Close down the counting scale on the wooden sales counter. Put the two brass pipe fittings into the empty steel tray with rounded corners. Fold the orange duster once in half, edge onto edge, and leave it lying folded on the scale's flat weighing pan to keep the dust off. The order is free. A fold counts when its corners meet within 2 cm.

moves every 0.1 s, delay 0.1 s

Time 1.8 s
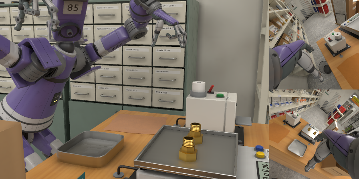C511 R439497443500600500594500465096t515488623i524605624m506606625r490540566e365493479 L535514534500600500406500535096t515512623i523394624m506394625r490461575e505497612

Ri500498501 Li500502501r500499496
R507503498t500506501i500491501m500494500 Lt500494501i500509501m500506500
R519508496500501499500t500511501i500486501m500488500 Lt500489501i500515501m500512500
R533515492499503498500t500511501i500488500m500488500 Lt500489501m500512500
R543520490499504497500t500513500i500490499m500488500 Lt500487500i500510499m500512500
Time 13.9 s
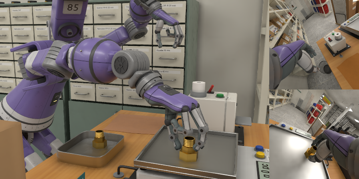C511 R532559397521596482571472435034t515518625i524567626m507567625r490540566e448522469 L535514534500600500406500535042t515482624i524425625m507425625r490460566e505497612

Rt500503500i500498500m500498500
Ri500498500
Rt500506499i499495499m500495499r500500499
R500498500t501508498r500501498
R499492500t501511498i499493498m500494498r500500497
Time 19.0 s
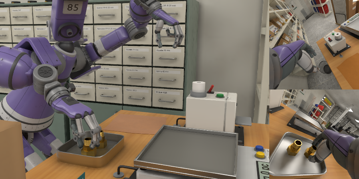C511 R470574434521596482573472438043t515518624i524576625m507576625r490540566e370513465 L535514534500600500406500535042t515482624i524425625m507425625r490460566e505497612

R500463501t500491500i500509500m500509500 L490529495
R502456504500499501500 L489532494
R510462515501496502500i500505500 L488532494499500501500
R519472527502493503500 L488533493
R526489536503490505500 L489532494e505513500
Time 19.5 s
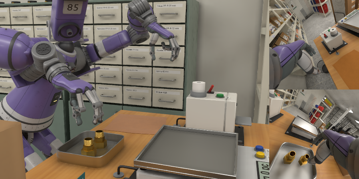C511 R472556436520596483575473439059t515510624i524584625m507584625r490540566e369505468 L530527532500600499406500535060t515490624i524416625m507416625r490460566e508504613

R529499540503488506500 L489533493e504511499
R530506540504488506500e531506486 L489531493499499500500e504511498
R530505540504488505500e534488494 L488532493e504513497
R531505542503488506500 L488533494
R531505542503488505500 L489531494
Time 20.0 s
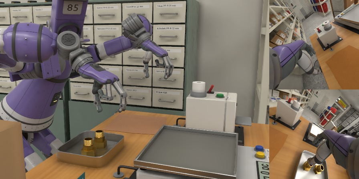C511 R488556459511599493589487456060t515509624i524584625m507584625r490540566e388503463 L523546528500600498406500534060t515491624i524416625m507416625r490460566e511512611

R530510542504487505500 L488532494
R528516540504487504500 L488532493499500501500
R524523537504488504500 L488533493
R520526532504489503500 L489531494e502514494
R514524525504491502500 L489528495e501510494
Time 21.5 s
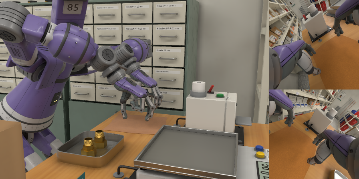C511 R503572486500600504599500483060t515509624i524584625m507584625r490540566e413494466 L513572523499600497406500534060t515491624i524416625m507416625r490460566e512523606

R492519501 L493519502
R495517501 L495517502
R498513501 L497513501
R499507500 L499508500
L499503500
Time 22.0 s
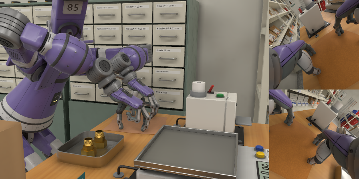C511 R500581486501600504599500484060t515509624i524584625m507584625r490540566e413499464 L510580524499600497406500534060t515491624i523416625m507416625r490460566e513528606

Rm500500501
R500502500t500500501
Rt500504501i500497500m500498501 Lt500495500i500503500m500502501
Rt500506500i500495500m500495500 L500503500t500493500i500505500m500505501
Rt500504500i500495500m500495500 Li500505500
Rt500504500i500495500m500495500 Lt500495500i500505500
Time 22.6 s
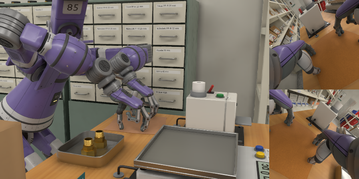C511 R500581486501600504599500484055t515512624i524581625m507582625r490540566e413499463 L510580524499600497406501534054t515487624i524419625m507417625r490460566e513528605

Rt500504500i500495500m500495500 Lt500496500i500505500m500505500
Ri500495500m500495500 Li500505500m500505500
Rt500504500i500495500m500495500 Lt500496500i500505500
Rt500505500i500495500m500495500 Li500505500m500505500
Ri500495500m500496500 Lt500496500i500505500
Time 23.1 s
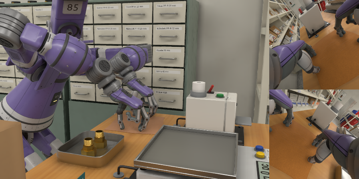C511 R500581486501600504599500484046t515514625i524573625m507576625r490540566e413499463 L510580524499600497406500534045t515484624i524425625m507422625r490460566e513528605

Rt500505500i500495500m500496500 Lt500496500i500505500m499504500
Rt500505500i500495500m500496500 Lt500496500i500505500m499504500
Rt500506500i500495500m500496501 Lt500495500i500505500m500504500
Ri500495500m500496501 Li500505500m500504501
Rt500506500i500495500m500495500 Lt500495500i500505500m500504501
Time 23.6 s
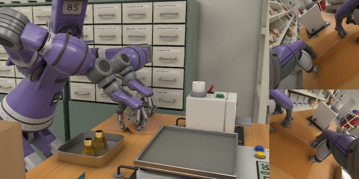C511 R500581486500600504599500484035t515518625i524566625m507570625r490540566e413499464 L510580524499600497406500534035t514480624i524431625m506429625r490460566e513528605

Rt500506500i500495500m499495500 Lt501495500i500506500m500504500
Rt500506500i500495500m499495500 Lt501495500i500506500m500505500
Rt500507500i500495500m500495500 Lt500495500i500506500m500505500
Rt500507500i500495500m500495500 Lt500495500i500507500m500505500
Rt500508499i500495500m500495500 Lt500494500i500507500m500505500
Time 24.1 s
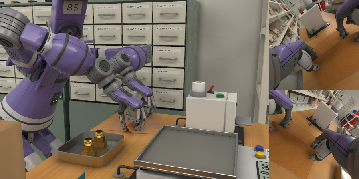C511 R500580486500600504599500484021t515524625i524557626m506563625r490540566e413499464 L510580524499600497406500534022t515474625i524439626m506436625r490460566e513528606

Rt500508499i500495500m500495500 Lt500494500i499507499m500505500
Rt500508499i500494500m500495500 Lt500494500i499508499m500505500
Ri500494500m500495500 Lt500494500i499507499m500505500
Rt500505500i500494499m500495500 Lt501493499i500506499m500505500
Rt500505500m500495500 L501504500500499500500t501493499i500506499m500505500
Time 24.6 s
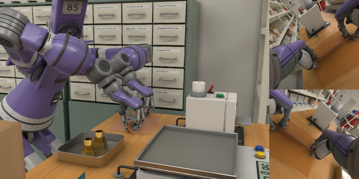C511 R500581486501600504599500484006t515532624i524550626m506556625r490540566e413499464 L510580524499600497406500534008t514468625i524448626m506443625r490460566e513528605

Rt500506500i500497499m500495500 Lt501493499i500505499m500505500
Rt500502500m500494500 Lt501498500m500505500
Rt500502499m500494499 Lt501494499i499502499m500502499
Rt500505499m500498499 Lt501485496i497507498m499506497r500500498
Rt501514497i497494498m499496498r500501499 Lt502476492i496510496m499510495r500500497
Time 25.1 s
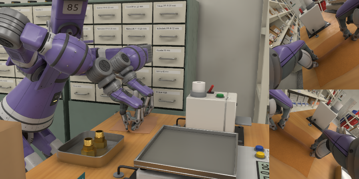C511 R500580486501600504599500484003t515532625i525549625m507550626r490540566e413499464 L510580524499600496406500533003t515467625i524452625m507447625r490460566e513528605

Rt502522493i496491496m499493496r500500497 Lt503475490i496511495m499510495
Rt503526490i495488495m499491495 Lt503476491r500500497
Rr500500497 Lr500500497
Rm498491495r500500497
Ri498487494 Lr500500497
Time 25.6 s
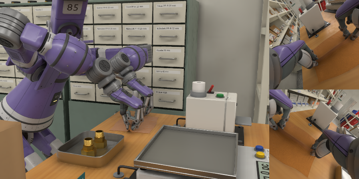C511 R500580486501600504599500484000t514535625i521549625m508550625r490540562e413499464 L510580524499600497406500533000t515464625i524451625m507449625r490459561e513528605

Rr500500497
Rt503524491r500501497 Lr500499497
Ri495489495
Rr500501498 Lr500499498
Rm499490495r500501498 Lr500499498
R501499498 L502500500
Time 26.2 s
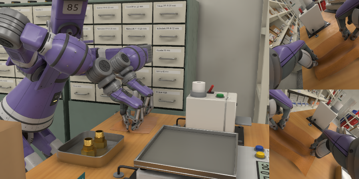C511 R500580486501600504599500484000t515535625i526548625m506550625r490542557e413499464 L510580524499600496406500533000t515464625i524451625m507449625r490458557e513528605

R502491497r500501499 L503492499r500499499e500492502
R504482496r500501499 L504482498e499486501
R505474495499500499500 L504474497500500499500
R508470493499499498500 L505469495499500498500
R512467490499498496500 L506467492497500496500
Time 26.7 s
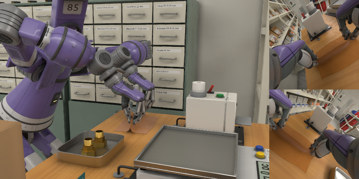C511 R502572485501600503599499484000t515536625i526548625m506550625r490543556e412496465 L511573523499600496406501533000t515464625i524451625m507449625r490457556e512524605

R515465486499497494500 L506465489496499494500
R517464482498496493500 L506465486495499493500
R520467479498495492500 L506468483494499493500e493481491
R524472476498495491500 L507472480493498491500e492484487
R527478473498495490500 L507477476493497490500
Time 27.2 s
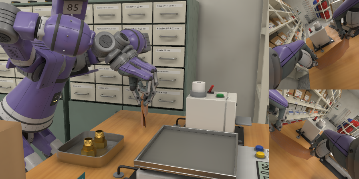C511 R513554475514599501599486492000t515536625i526548625m506550625r490543556e409496465 L515554514512598487406516530000t515464625i524451625m507449624r490457556e509514600

R529485471498494489500 L507485472492497490500
R532491468499494488500 L508490468491497489500
R533498468499494487500t503524491 L508498466491497488500
R534502467499494486500 L507502464491497487500
R534505468500494486500 L507505462491497487500
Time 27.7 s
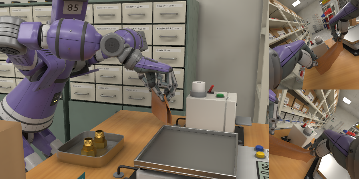C511 R528549461532595502595468502000t514536625i526547625m506550625r490543556e415504461 L520549499530592475409536522000t515464625i524451625m507449624r490457556e505514591

R534506470500495487500 L507506462491498487500e487520469
R532506472500495487500 L507506462491498487500
R528505477500495487500 L506505466492498488500
R520505482500496490500 L504504474494499490500
R513503489500498493500 L502503483496500493500e493527486
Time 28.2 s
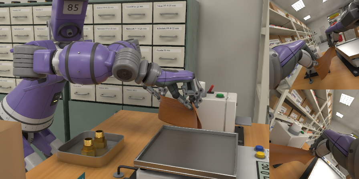C511 R545551448552585507585448510000t514537625i526547624m506550625r490543556e428522459 L524551480550579465418557512000t515464625i524450626m507449624r490457556e497522575

R507501496499499496500 L501502492e499524495
hold
hold
R500499500 L498500500500500500500
hold
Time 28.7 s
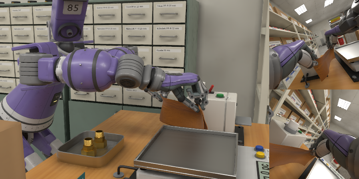C511 R548552446556583508582444511000t514537625i526547624m506550625r490543556e431527460 L525551477553576464421560510000t515463625i524450626m507449624r490457556e496529571

hold
hold
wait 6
R501504495 L501505496499503499500
R501508490500501499500 L502509492499506498500
R501510486500503498500 L504510488499507497500e501513500
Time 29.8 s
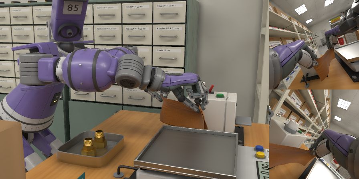C511 R548552445556583508582444511000t514537625i526547624m506550625r490543556e432528460 L525552476554576463421561510000t515463625i524450626m507449624r490457556e495529571

R500508483500504498500 L504507487498508497500e502516501
R498506480500505498500 L504505485498508498500
R497505478500506498500 L505504484499509498500
R496503477499506498500 L505503483500509498500
R496503477499506498500 L504504483499509498500
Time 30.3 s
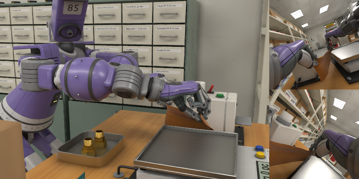C511 R548556436559581504580441504000t514537625i526547624m506550625r490543556e432532460 L528555469552573455426564519000t515463625i524450626m507449624r490457556e495535571

R495503478499506498500 L504503484499509498500
R493504479500506498500 L504503485499508499500
R489504479500506499500 L503503487499508499500
R487504481499505499500 L502504488499508499500
R485503483499504498500 L501504490500507499500
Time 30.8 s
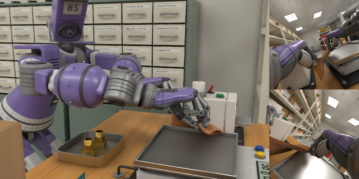C511 R544558424562579498579438496000t514537625i526547624m506550625r490543556e431534459 L530557461547571447431567528000t515463625i524449626m507449624r490457556e494537569

R483503485499504498500 L501504491500506500500
R482504486499504499500 L501504492500506500500
R481504487499504499500 L501504492500507500500
R481504489500504499500 L501504492500507500500
R480504489500504499500 L501504492499506501500
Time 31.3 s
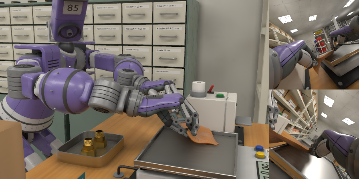C511 R536560417564577493576436491000t514537625i526547625m506550625r490543556e422536456 L531558455541571443435567536000t515463625i524449626m507449624r490457556e492538568

R481504490499504499500 L501504492499506501500
R483504492499503499500 L501504493500506500500
R489502495499502499500
hold
R499500500500500500500 L501501501
